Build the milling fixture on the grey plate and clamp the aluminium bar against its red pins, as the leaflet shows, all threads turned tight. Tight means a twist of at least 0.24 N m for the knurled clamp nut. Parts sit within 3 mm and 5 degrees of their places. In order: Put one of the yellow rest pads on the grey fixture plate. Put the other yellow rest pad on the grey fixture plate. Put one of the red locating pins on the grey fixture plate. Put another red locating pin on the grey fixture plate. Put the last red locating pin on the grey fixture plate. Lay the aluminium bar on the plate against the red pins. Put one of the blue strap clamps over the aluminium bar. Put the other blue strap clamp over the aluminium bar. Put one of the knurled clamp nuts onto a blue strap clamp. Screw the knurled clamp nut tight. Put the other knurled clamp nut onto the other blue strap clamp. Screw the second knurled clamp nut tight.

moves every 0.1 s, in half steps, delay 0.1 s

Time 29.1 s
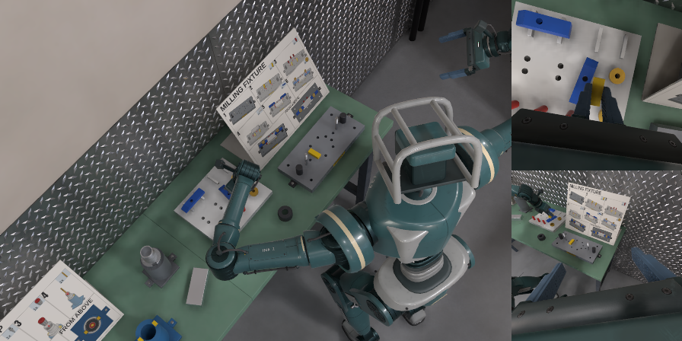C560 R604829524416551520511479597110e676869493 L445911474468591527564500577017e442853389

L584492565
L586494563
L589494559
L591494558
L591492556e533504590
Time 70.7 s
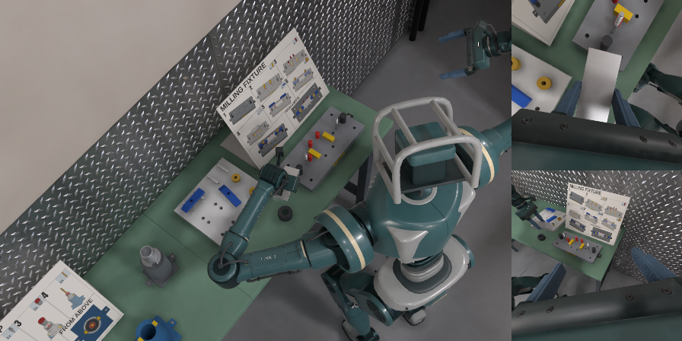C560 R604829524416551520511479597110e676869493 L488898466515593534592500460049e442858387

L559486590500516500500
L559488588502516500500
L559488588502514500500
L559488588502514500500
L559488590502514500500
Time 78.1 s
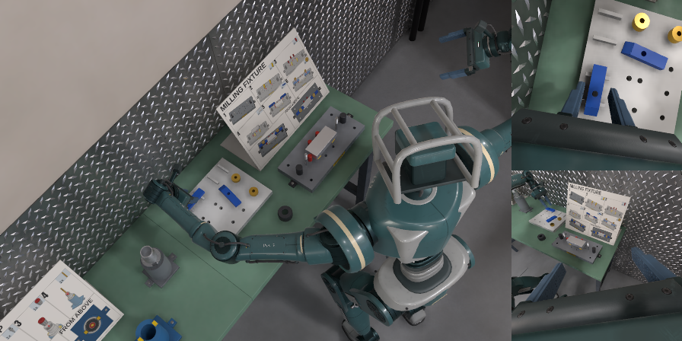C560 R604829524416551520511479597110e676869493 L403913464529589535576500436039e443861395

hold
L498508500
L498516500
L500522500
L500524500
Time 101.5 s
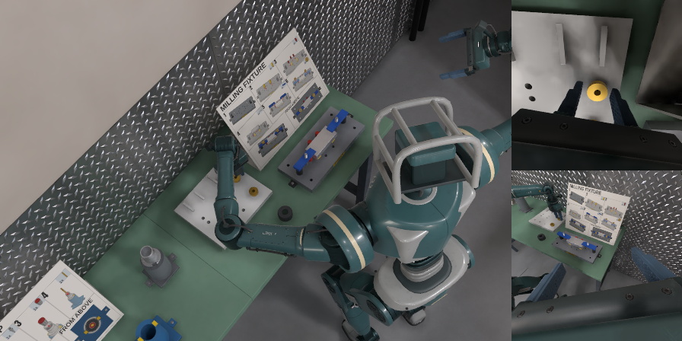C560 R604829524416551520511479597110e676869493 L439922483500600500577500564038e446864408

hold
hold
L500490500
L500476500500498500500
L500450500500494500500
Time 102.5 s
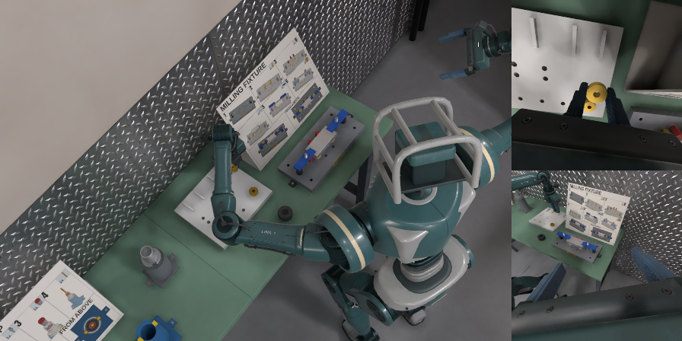C560 R604829524416551520511479597110e676869493 L441900484501600500567499574030e445855410

L580458541498480500500
L589480545498482500500
L593494548500482500500
L595494546500482500500
L595494546500482498500e529492556
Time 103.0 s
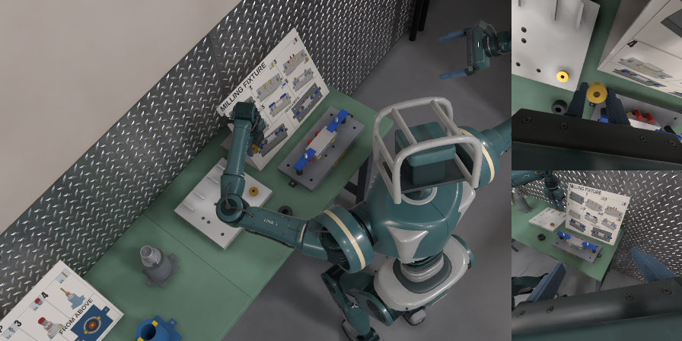C560 R604829524416551520511479597110e676869493 L466892496500600500551500586030e450853424

L595494548500482498500e533482558
L593494548500482500500e538484560
L593494548500482500500e546490565
L593494548502482500500
L595496548502484500500
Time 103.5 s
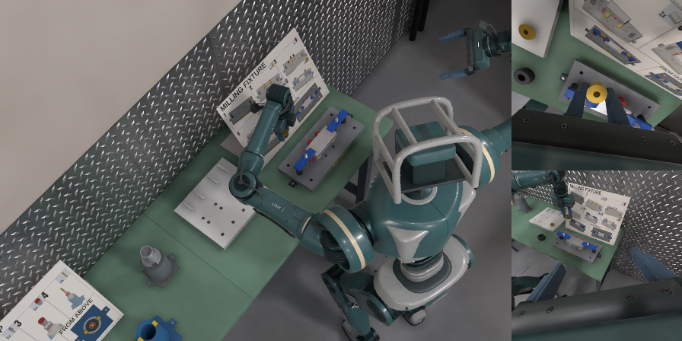C560 R604829524416551520511479597110e676869493 L489890507500600500538500593030e461850441

L593494548500484500500
L593494546500482500500
L593494546502482500500
L593496546502482500500
L593498546500482500500
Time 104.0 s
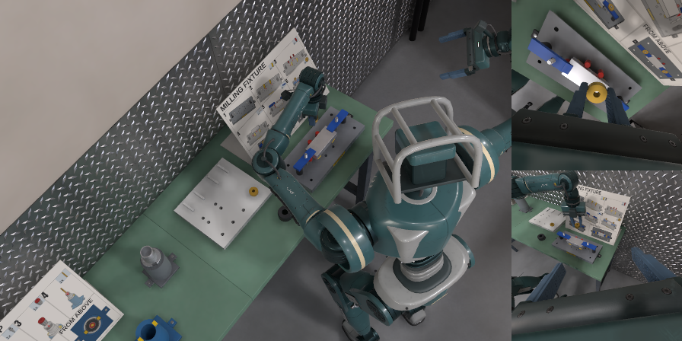C560 R604829524416551520511479597110e676869493 L515889520500600500522500598030e480847456

L588508543500482500500
L558536530500484500500
L525564514502486500500
L504560502
L498540500
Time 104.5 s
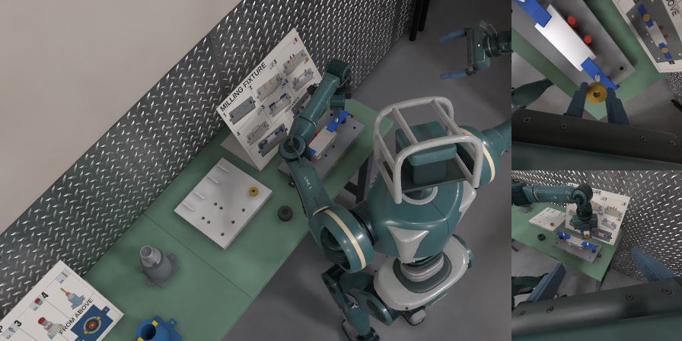C560 R604829524416551520511479597110e676869493 L530898527500600500507500600030e493851462

L498516500
hold
L500500500
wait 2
L500502500
L500506500
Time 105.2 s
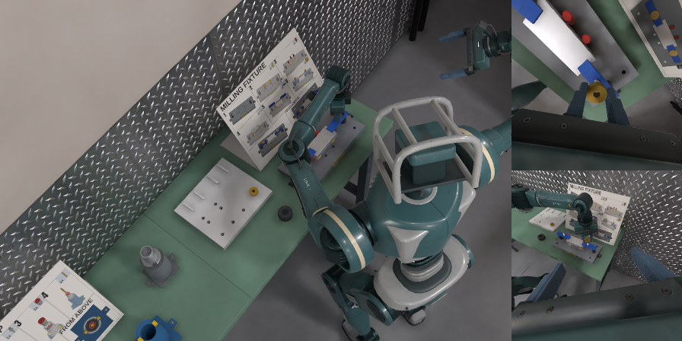C560 R604829524416551520511479597110e676869493 L530901527500600500507500600030e493852462

L498510500
L498510500
L500510500
L500510500
L500510500
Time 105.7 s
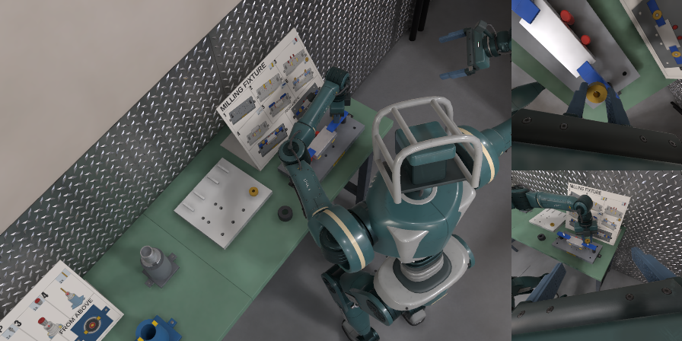C560 R604829524416551520511479597110e676869493 L530904527500600501507499600030e493854462

L500510500
L500510500
L500510500
L500508500
L500508500
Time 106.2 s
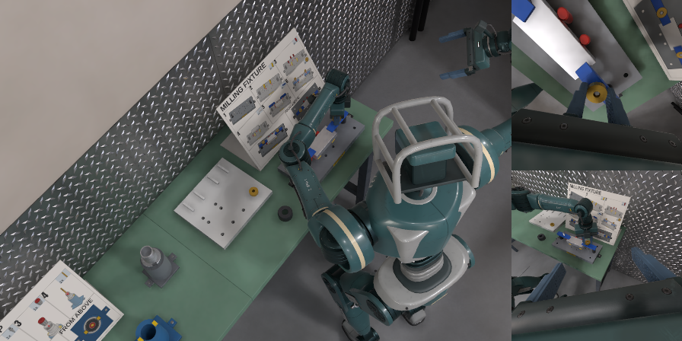C560 R604829524416551520511479597110e676869493 L530907527500600500507500600030e493855462

L500500500
hold
hold
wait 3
L498500500500526500500
L498500500500556500500
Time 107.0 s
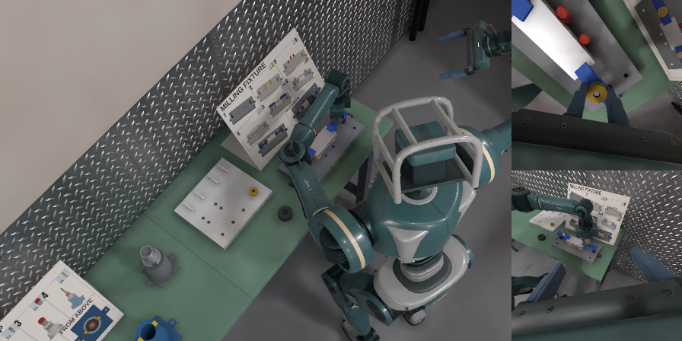C560 R604829524416551520511479597110e676869493 L530907527500600500515500599030e493855462

L498500500500582500500
L498500500500598500500
L498500500500606500500
L498500498500608500500
L498500498500610500500
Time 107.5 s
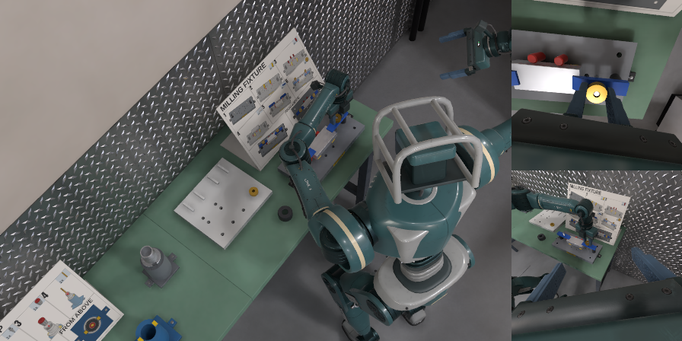C560 R604829524416551520511479597110e676869493 L530907527500600500586500551030e493853462

L498500498500610500500
L498500498500608500500
L498500498500608500500
L498500498500608500500
L498498500500608500500
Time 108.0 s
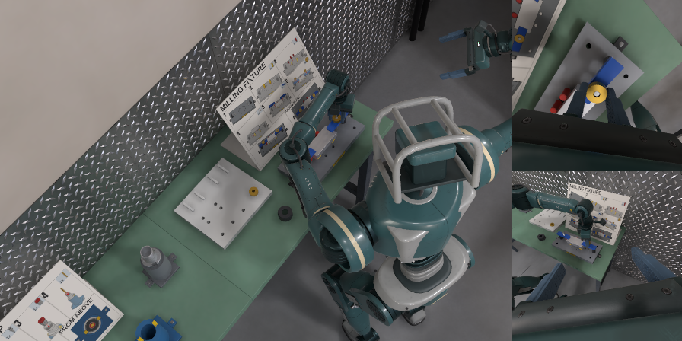C560 R604829524416551520511479597110e676869493 L530907527500600500589500455030e493852462

L498498500500610500500
L498498500500610500500
L498498500500608500500
L498498500500608500500
L498498500500608500500
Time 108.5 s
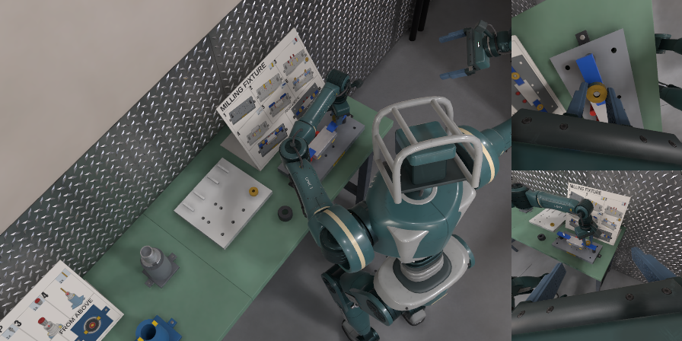C560 R604829524416551520511479597110e676869493 L530907527500600500510500400030e493851462

L498498500500608500500
L498498500500608500500
L498498500500610500500
L498498500500610500500
L498498500500608500500
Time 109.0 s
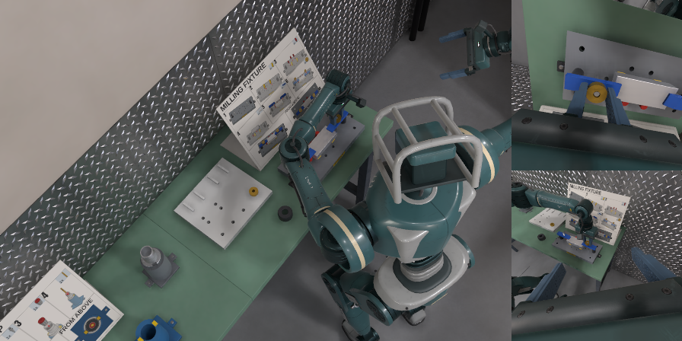C560 R604829524416551520511479597110e676869493 L530907527500600500421500439030e493850462

L498498500500608500500
L498498500500606500500
L498498500500592500500
L498498500500570500500
L498498500500540500500
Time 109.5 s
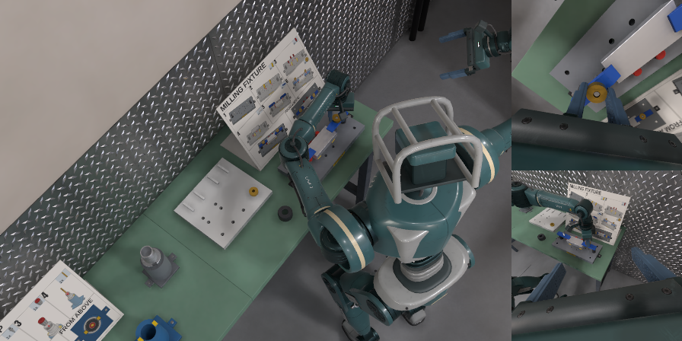C560 R604829524416551520511479597110e676869493 L530907527500600500402500521030e492850462

hold
hold
hold
L498498500500500500510
hold
hold
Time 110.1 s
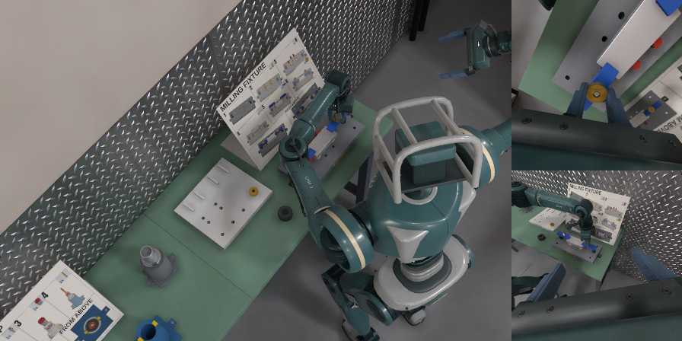C560 R604829524416551520511479597110e676869493 L530907527500600500404500528034e492849462

hold
L502502500500484500500
L502502500500460500500
L500500500500436500500
L500500500500414500500
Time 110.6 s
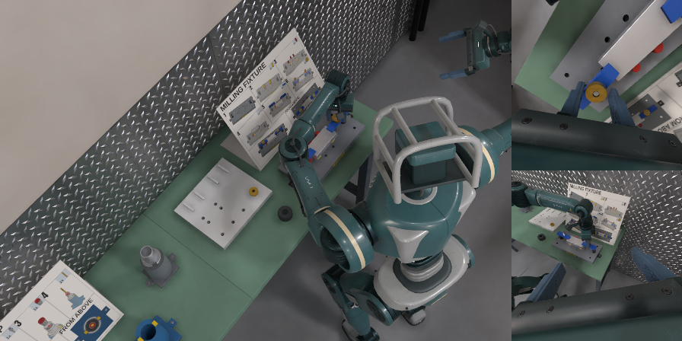C560 R604829524416551520511479597110e676869493 L530907527500600500400500508040e492850462

L500500500500402500500
L500500500500398500500e502512500
L500500500500398500500
L500500500500398500500
L500500498500398500500
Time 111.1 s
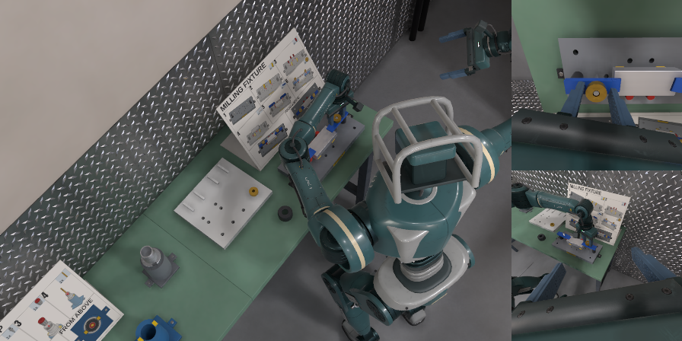C560 R604829524416551520511479597110e676869493 L530907527499600500432500426040e493851462

L500500498500396500500
L500500500500396500500
L500500500500398500500
L502500500500398500500
L500500500500398500500
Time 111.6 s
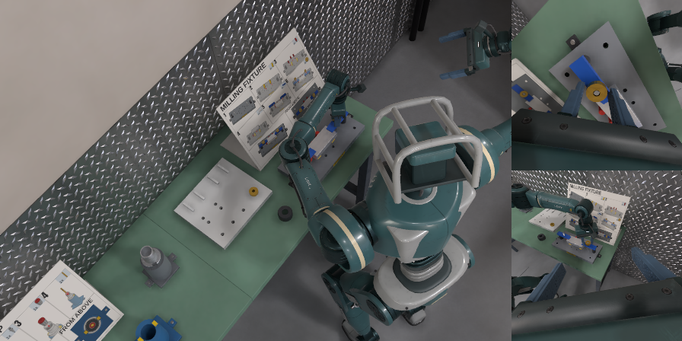C560 R604829524416551520511479597110e676869493 L530907527500600500521500402040e493852462

L500500500500398500500
L500500500500396500500
L500500500500396500500
L500500500500398500500
L500500500500398500500
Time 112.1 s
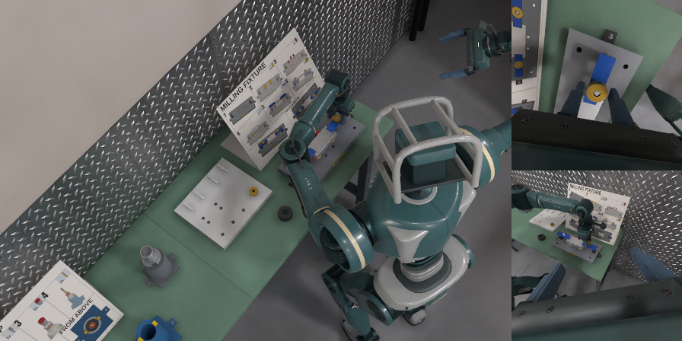C560 R604829524416551520511479597110e676869493 L530907527500600499592500461040e493852462

L500500500500398500500
L500500500500398500500
L500500500500398500500
L500500500500396500500
L500500500500396500500
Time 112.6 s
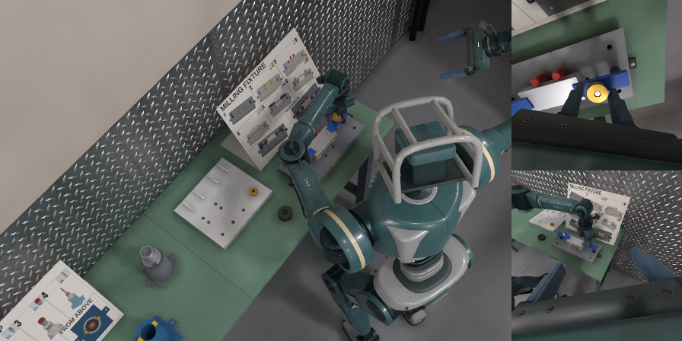C560 R604829524416551520511479597110e676869493 L530907527501600500585499552040e492853462

L500502500500398500500
L500502500498398500500
L500500500498398500500
L500500500500398502500e504512500
L500500500500406502500
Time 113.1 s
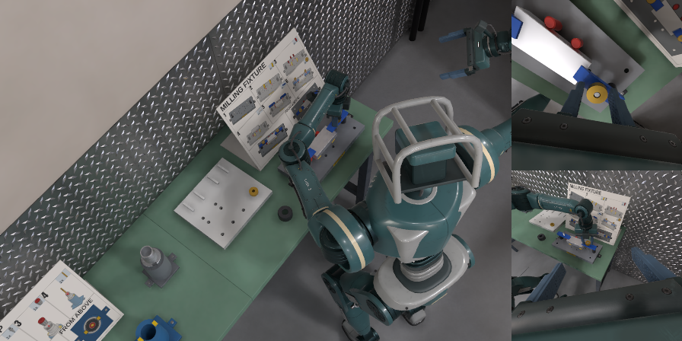C560 R604829524416551520511479597110e676869493 L530907527500600500507500600040e493855461

L500500500500422500500
L500500500500448500500
L500500500500476500500
hold
L500500500
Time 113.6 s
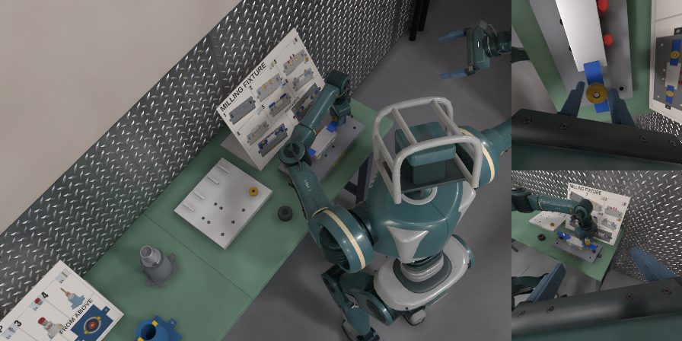C560 R604829524416551520511479597110e676869493 L530907527500600501458499591040e493856461

L500500500500500500480
hold
hold
L500500500
L500500500500514500500
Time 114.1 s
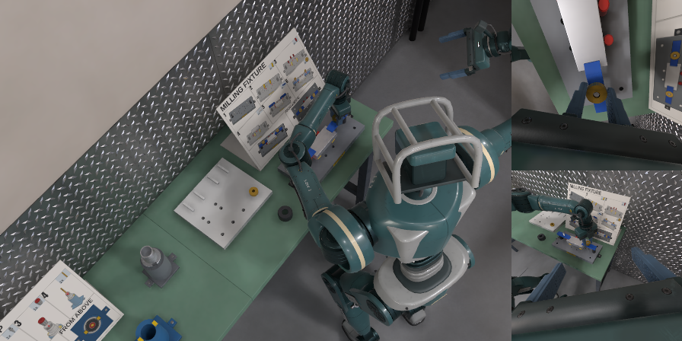C560 R604829523416551520511479597110e676869493 L530907527500600500458500591031e493856461

L500500500500540500500
L500500500500566500500
L500500500500586500500
L500500500500598500500
L500500500500602500500
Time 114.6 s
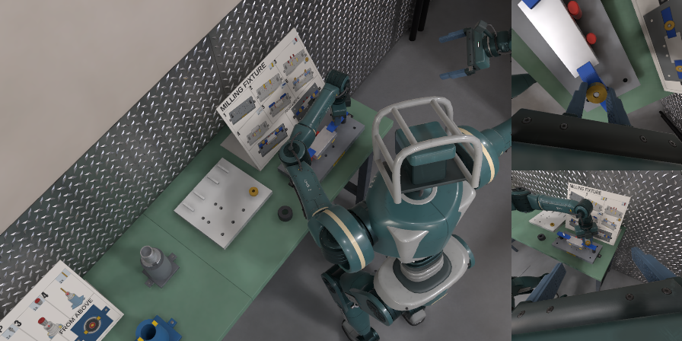C560 R604829524416551520511479597110e676869493 L530907527500600500510500599031e493855462

L500500498500602500500
L500500498500604500500
L500500498500604500500
L500500498500604500500
L500500498500604500500
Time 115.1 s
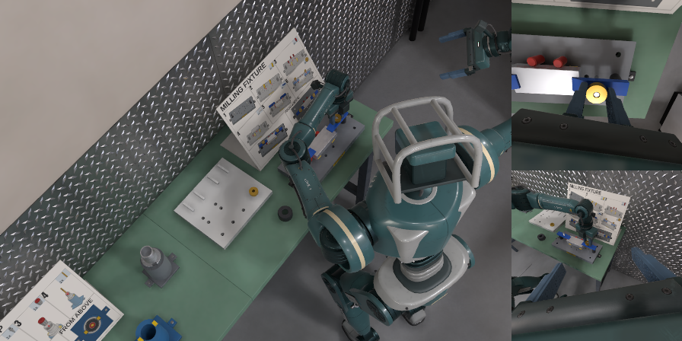C560 R604829524416551520511479597110e676869493 L530907528500600500591500540031e493853462

L500500498500602500500
L498500498500602500500
L498500498500604500500
L498500498500604500500
L498500498500602500500
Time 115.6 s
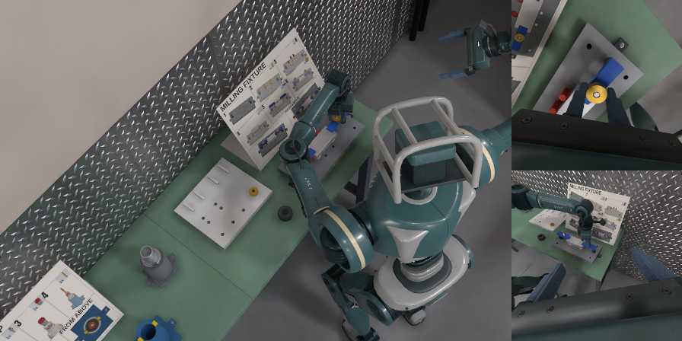C560 R604829524416551520511479597110e676869493 L530907528500600500590500457031e493852462

L498500498500602500500
L496500498500604500500
L496500498500604500500
L496500498500602500500
L496500500500602502500
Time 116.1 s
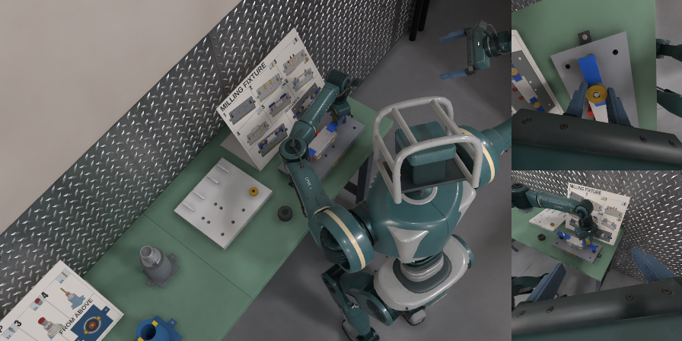C560 R604829524416551520511479597110e676869493 L530907527500600500517500401031e493851462

L496500500500602502500
L496500500500604500500
L496500500500604500500
L496500500500602500500
L496500502500602500500
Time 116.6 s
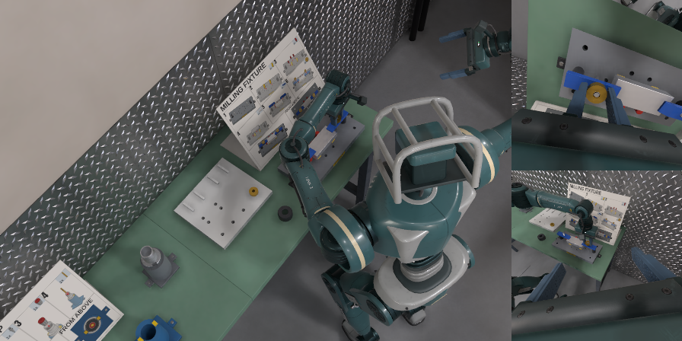C560 R604829524416551520511479597110e676869493 L530908527500600500429500429031e493850462

L496500502502602500500
L498500502502604500500
L498500502500594500500
L498500502500578500500
L498500502502552500500
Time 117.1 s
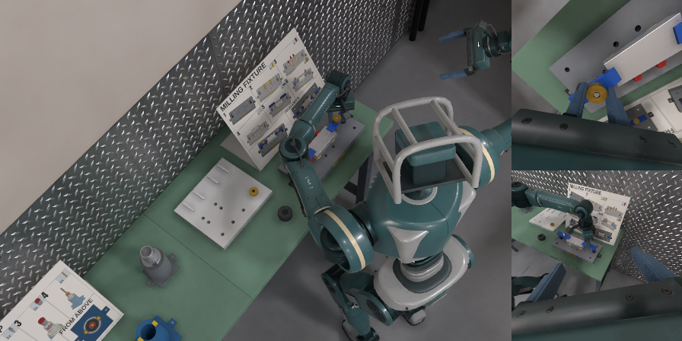C560 R604829523416551520511479597110e676869493 L530908527500600500401500512031e493850462

L498500502502524500500
hold
hold
L498500502500500500510
L498500502500500500509
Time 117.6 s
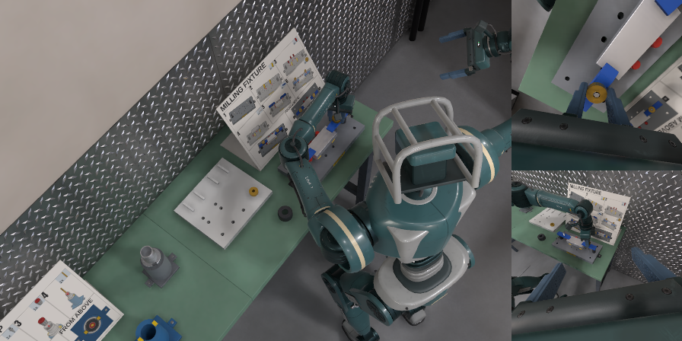C560 R604829523416551520511479597110e676869493 L530908527500600500404500528031e492850462

hold
hold
L502500500500494500500
L502500500500474500500
L500500500500448500500
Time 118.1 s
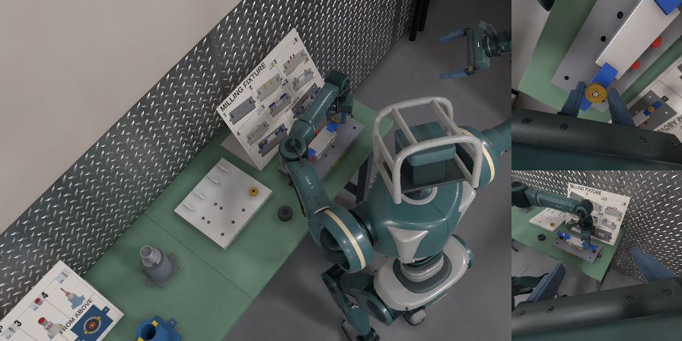C560 R604829524416551520511479597110e676869493 L530908527500600500403500525040e493850462

L500500500500424500500
L500500500500406500500
L500500498500398500500
L500500498500398500500e500512500
L500500500500398500500
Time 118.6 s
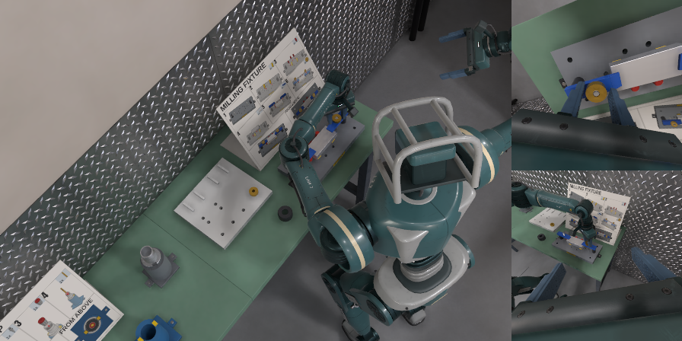C560 R604829524416551520511479597110e676869493 L530907527500600500414500449040e492851462

L500500500500396500500
L500500500500396500500
L500500500500398500500
L500500500500398500500
L500500500500398500500
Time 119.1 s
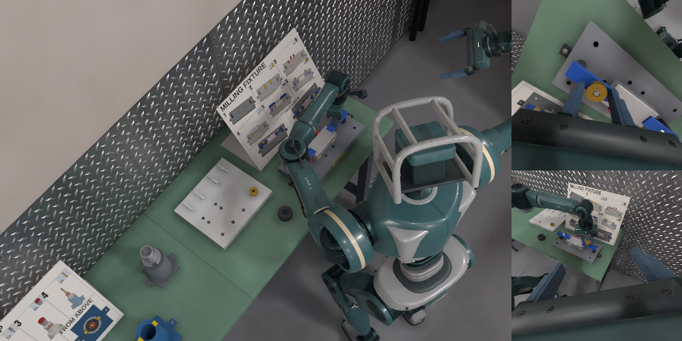C560 R604829524416551520511479597110e676869493 L530907527500600500492500400040e493852462

L500500500500396500500
L500500500500396500500
L500500500500398500500
L500500500500398500500
L500500500500396500500
